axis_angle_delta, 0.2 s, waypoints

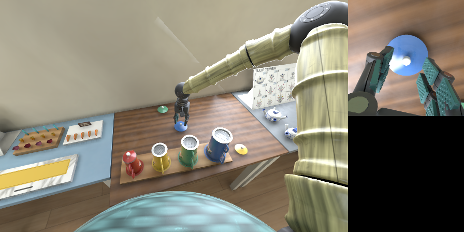R 705 -68 866, 0 0 -100, 35 94 0, 52. Base. Camera 131 -3 1489, 70 -2 -71, -3 -100 0

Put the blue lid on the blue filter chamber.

position: -0.2 0.2 -1.0; gripper: 3.2
base: 0.0 0.0 0.0
